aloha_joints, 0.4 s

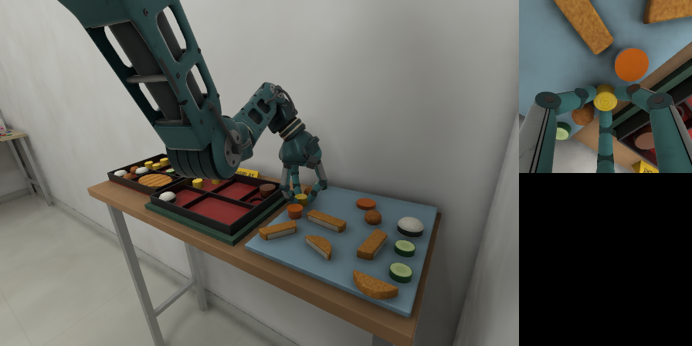R joints -16 19 84 -41 -100 -99, 489 46 32, 0 -1 -100, -28 96 0, 28, tips 0 -22 152, 19 11 152, -19 11 152. Torso joints 778. Base. Camera -25 -260 345, 71 60 -38, 61 -78 -9
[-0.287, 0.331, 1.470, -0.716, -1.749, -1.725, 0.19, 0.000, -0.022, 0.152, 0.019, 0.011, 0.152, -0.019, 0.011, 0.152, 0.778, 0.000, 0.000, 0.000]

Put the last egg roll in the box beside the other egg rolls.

[-0.306, 0.351, 1.613, -0.741, -1.866, -1.840, 0.08, 0.000, -0.019, 0.151, 0.015, 0.009, 0.151, -0.016, 0.010, 0.151, 0.778, 0.000, 0.000, 0.000]
